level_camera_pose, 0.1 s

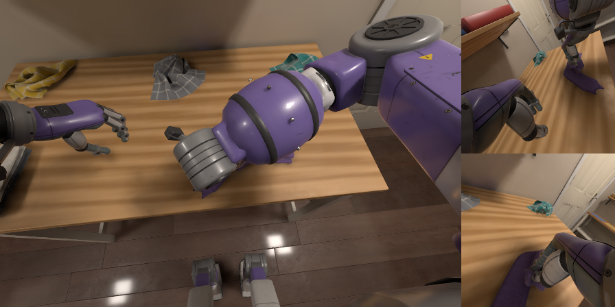R 7 433 215, -10 99 8, 69 1 72, 0, tips 14 37 124, 22 49 125, 4 49 125, -12 47 122. L -257 359 209, 6 100 7, -67 9 -73, 29, tips 15 -25 124, 21 -69 125, 4 -69 125, -13 -69 121. Base. Head -6 63. Camera 1301, 0 89 45, 100 0 0
R502608304490599508569501572000t500500500i500500500m500500500r500500500 L436590302506600507433509427029t500500500i500500500m500500500r500500500 B500500500 E500500

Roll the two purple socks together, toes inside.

R500610303491599506568502573000t505529487i496482491m501492495 Lt500500501i500500499 E500499
